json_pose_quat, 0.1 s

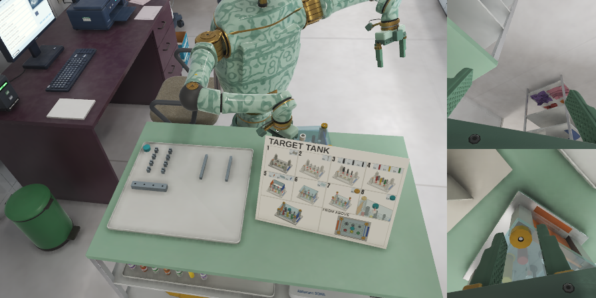R 490 -195 112, -1 2 -100, -97 -26 0, 36. L 428 378 231, 38 0 -92, 0 100 0, 110. Base. Camera 1189 -738 1056, -62 28 -73, 49 87 -8
{"right": {"position": [0.490, -0.195, 0.112], "rotation": [0.005, -0.794, 0.608, 0.008], "gripper": 0.036}, "left": {"position": [0.428, 0.378, 0.231], "rotation": [0.196, -0.002, 0.981, -0.002], "gripper": 0.110}, "base": [0.000, 0.000, 0.000]}

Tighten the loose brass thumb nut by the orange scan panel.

{"right": {"rotation": [0.004, -0.793, 0.609, 0.008], "gripper": 0.000}}
